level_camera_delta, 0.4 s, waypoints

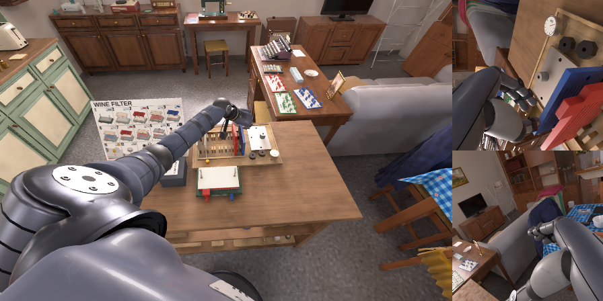R 575 217 -39, -17 48 86, 93 -22 30, 96, tips 15 -12 123, 21 106 124, 4 106 125, -13 107 122, -28 104 102. L 73 613 655, -7 82 57, -99 -12 6, 15, tips 15 -32 125, 23 -62 126, 6 -62 126, -10 -40 66, -21 -39 60. Base. Head 35 51. Camera 783, 0 77 63, 100 0 0

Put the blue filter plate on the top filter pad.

R500500500 L508523520490485487501t500499500i500500500m500500500r500499499l500500500 B500500500
